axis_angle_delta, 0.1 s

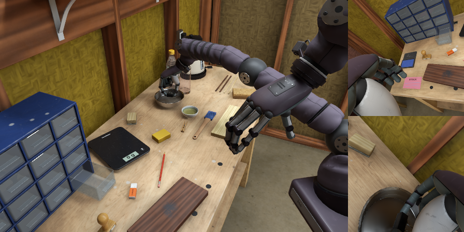R 503 -824 938, 3 0 -100, 95 -31 3, 14, tips 15 20 140, 15 60 140, 7 38 65, -9 37 57, -23 35 53. L 408 -77 1230, 0 0 -100, -100 0 0, 114, tips 15 24 137, 21 -109 141, 4 -109 141, -13 -110 136, -28 -111 118. Camera 660 345 1598, -12 -82 -56, -99 16 -2

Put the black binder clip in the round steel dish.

right position: 0.1 -0.5 -1.9; rotation: 0.22 -0.95 0.20 1.2; gripper: 0.0; thumb: 0.1 1.1 -0.2; index: 0.1 -1.1 -0.4; middle: 0.0 -0.1 0.0; ring: 0.0 -0.1 0.0; little: 0.0 -0.1 0.0
left position: 0.0 0.0 0.0; rotation: -0.80 -0.60 0.05 0.1
